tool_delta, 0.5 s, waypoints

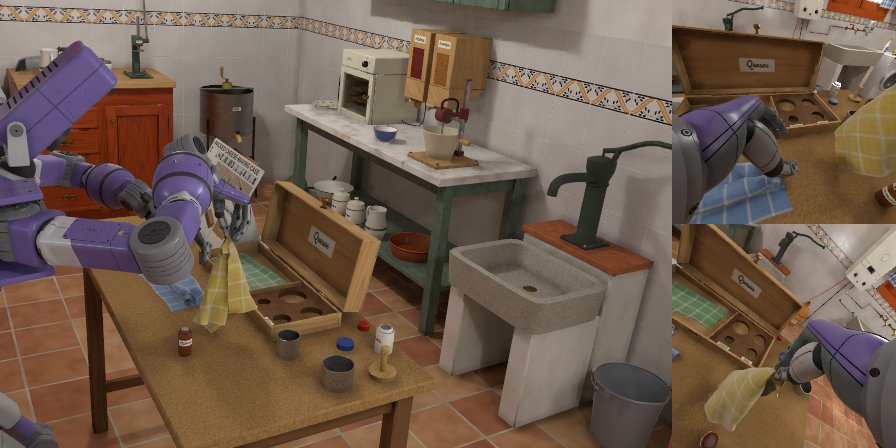R -193 585 1442, 4 100 -4, 86 -1 51, 0, tips 15 40 125, 21 51 126, 4 49 125, -13 47 122. L -314 744 1630, 33 77 -55, -86 0 -51, 47, tips 15 -16 124, 21 -78 125, 4 -78 125, -13 -78 122. Base. Camera 877, 3 35 93, 100 -8 0

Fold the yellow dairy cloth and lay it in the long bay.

R492505461501484500500t504535482i498480491m501491495r500500500 L500500500500500500501t499501500i500499500m500500500r500500500 B500500500
